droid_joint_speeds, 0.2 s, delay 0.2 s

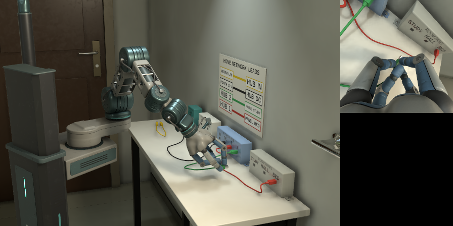R joints 11 98 35 98 -36 23 49, 243 -545 59, 42 -44 -79, -73 -69 0, 10, tips 0 -14 158, 23 0 157, 0 16 160, 12 0 137. Torso joints 539. Base. Camera -942 -1349 666, 72 63 -28, 66 -75 0

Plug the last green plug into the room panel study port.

[0.28, -0.45, 0.25, -0.42, -0.18, 0.20, 0.02, 1.00, 0.000, 0.000, 0.000, 0.000, 0.000, 0.000, 0.000, 0.000, 0.000, 0.000, 0.000, 0.000, 0.000, 0.000, 0.000, 0.00]
